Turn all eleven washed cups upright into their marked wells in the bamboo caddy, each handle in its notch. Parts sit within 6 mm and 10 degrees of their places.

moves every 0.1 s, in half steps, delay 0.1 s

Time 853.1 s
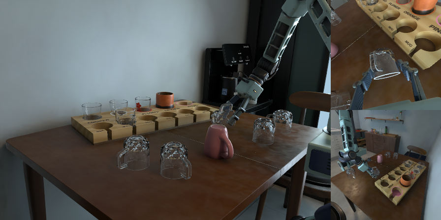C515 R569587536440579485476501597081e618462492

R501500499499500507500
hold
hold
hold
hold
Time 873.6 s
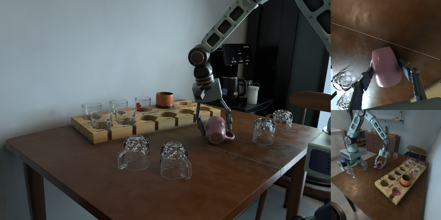C515 R551586497528596503405527519086e587458462

R503498511446514512500
R503498511449514512500e523540590
R502498510456512510500e520542579
R501498510465510507500e515540565
R500498506476506504500e509530542
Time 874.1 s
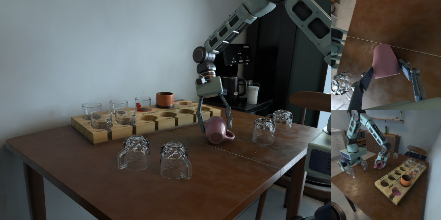C515 R551585500516589457405525518086e593467484

R500500503484504504500
R500500500
hold
hold
hold
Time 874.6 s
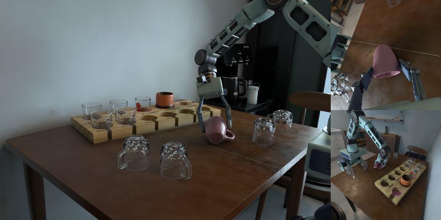C515 R551585501512585448405525518086e595471491

hold
R500500500499500496500
R500500500497500492500
R500502500498500490500
R500500500500500492479
hold
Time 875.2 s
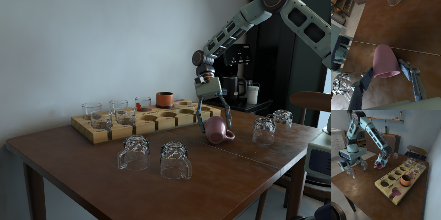C515 R551585501516583447406530518086e592473491

hold
hold
R500500500501500499490
R500496500506498497490
R501490501514496497500
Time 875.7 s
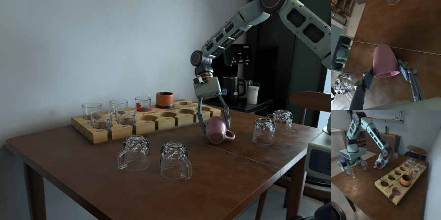C515 R551585501518583448407532518077e591474491

R501482501530490496500
R503476503542486491500
R500474503548484488500
R499472504549482490500
R499468510547482490500
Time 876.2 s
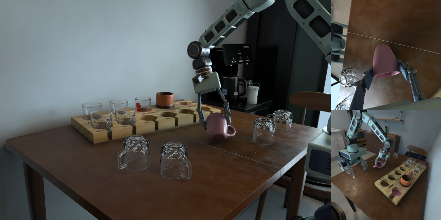C515 R551581502527593477407532519076e590463476

R497462517544484493500
R492446534538488495500
R486428548530490498500
R481420568521492501500
R477424581518494504500
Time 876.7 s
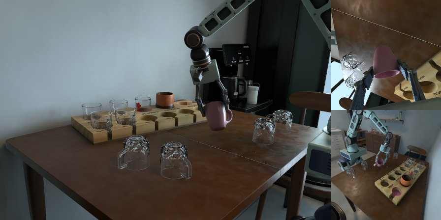C515 R550568509533593517406530518076e591455460

R475440594521494507500
R473460602524492507500
R470478613527492507500
R468494618527492507500
R467498622528492508500
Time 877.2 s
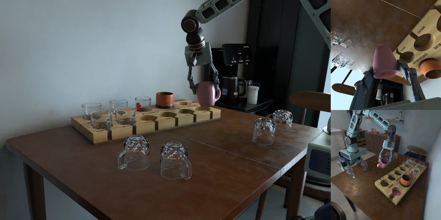C515 R542554535526589538404521517076e591456462

R466500621527494510500
R466498621527494510500
R466500621528494508500
R467506616528494508500
R470516608527496510500
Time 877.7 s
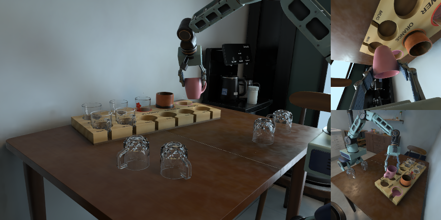C515 R533554568517578560402509515076e582466471

R475524588521496507500e475548534
R479528569517496506500
R488526544511498506500
R492522523
R497512509
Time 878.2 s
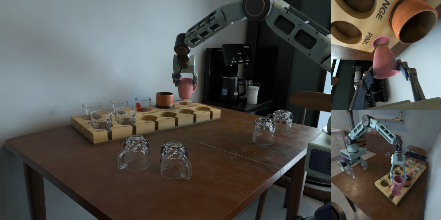C515 R527560590510568573401501513076e575479479

hold
hold
R501498499503500500500
hold
hold
